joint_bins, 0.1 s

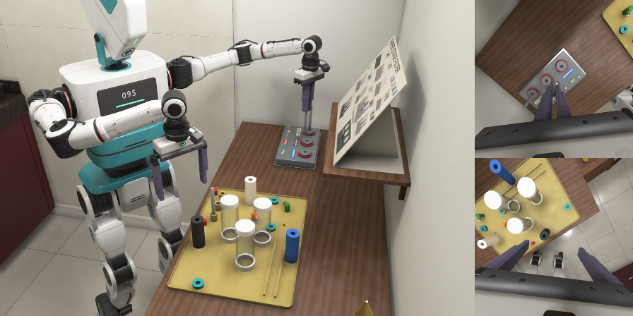R joints 95 7 -74 70 -91 107 -117, 508 -15 252, 0 0 -100, 0 -100 0, 128. L joints 94 99 -78 77 86 -106 -17, 280 679 215, 0 -1 -100, 10 -99 1, 10. Torso joints 389. Base. Camera 1443 -470 985, -70 48 -53, 58 82 -1

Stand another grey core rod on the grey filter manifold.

128 128 128 128 128 128 128 255 125 130 123 123 130 136 122 0 128 128 128 128
